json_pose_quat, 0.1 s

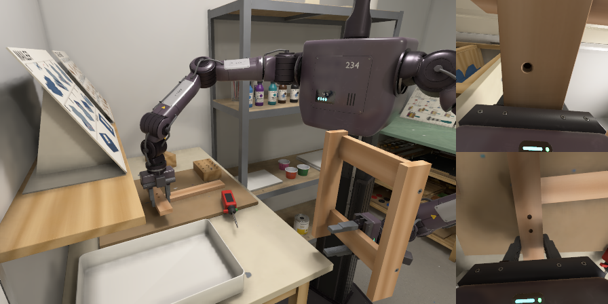R 527 -421 78, -1 0 -100, -96 28 1, 43. L 365 131 127, 86 -50 4, -4 1 100, 59. Base. Camera 925 321 574, -66 -66 -36, -70 71 -1
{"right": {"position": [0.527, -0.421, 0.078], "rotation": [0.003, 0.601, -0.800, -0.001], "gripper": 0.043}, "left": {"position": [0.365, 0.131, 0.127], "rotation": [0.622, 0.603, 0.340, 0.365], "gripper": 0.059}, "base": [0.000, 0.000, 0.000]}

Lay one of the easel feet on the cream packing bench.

{"right": {"position": [0.526, -0.421, 0.079], "rotation": [0.003, 0.601, -0.799, 0.000], "gripper": 0.034}, "left": {"position": [0.367, 0.129, 0.129], "rotation": [0.620, 0.606, 0.341, 0.364], "gripper": 0.049}, "base": [-0.003, 0.003, -0.004]}
